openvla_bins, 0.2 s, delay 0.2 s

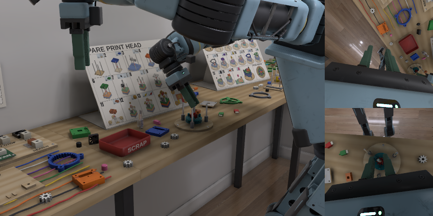R 109 -18 1201, 52 85 3, -39 27 -88, 23. L -169 -97 732, 0 95 31, 2 -31 95, 32. Base. Camera 429, 0 -95 -30

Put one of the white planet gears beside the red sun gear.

128 126 127 128 128 128 53 128 128 128 128 128 128 74 128 128 128
